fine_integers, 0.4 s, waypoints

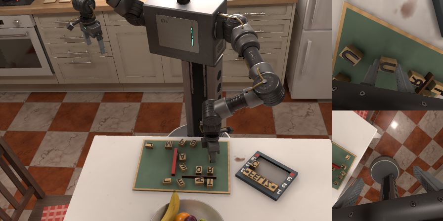R 371 -301 1192, 0 0 -100, -34 -94 0, 110. L 444 302 785, 0 0 -100, 84 55 0, 35. Camera 1389 721 1999, -62 -42 -66, -48 87 -10
37070,-30062,119153,-30935,5474,22,11000,44381,30183,78484,14922,27640,6,3503

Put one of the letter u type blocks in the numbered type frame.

37062,-30055,119157,-30935,5482,22,11000,44401,30172,80629,14915,27637,-4,2903
